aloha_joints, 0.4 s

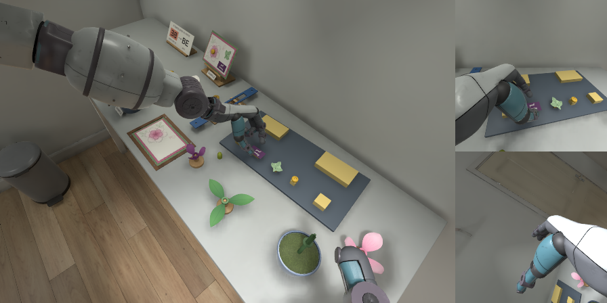R joints 66 24 -47 131 -18 -75 143, 706 39 1285, 70 71 7, 71 -71 2, 119, tips 21 -14 152, 30 130 154, 6 130 155. L joints -55 120 42 81 112 -8 41, 844 467 913, 20 -53 -82, -93 -37 1, 20, tips 21 -30 153, 23 -86 155, 9 -54 93. Torso joints 486. Camera 557 100 1473, 28 54 -79, 89 -45 1
[-0.954, 2.094, 0.741, 1.418, 1.954, -0.131, 0.708, 0.17, 0.021, -0.030, 0.153, 0.023, -0.086, 0.155, 0.009, -0.054, 0.093, 1.149, 0.418, -0.827, 2.281, -0.314, -1.306, 2.492, 1.00, 0.021, -0.014, 0.152, 0.030, 0.130, 0.154, 0.006, 0.130, 0.155, 0.486]

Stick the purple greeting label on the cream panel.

[-0.955, 2.103, 0.724, 1.417, 1.951, -0.105, 0.727, 0.17, 0.021, -0.030, 0.153, 0.023, -0.086, 0.155, 0.009, -0.054, 0.093, 1.149, 0.417, -0.827, 2.281, -0.315, -1.304, 2.492, 1.00, 0.021, -0.014, 0.152, 0.030, 0.130, 0.154, 0.006, 0.130, 0.155, 0.486]
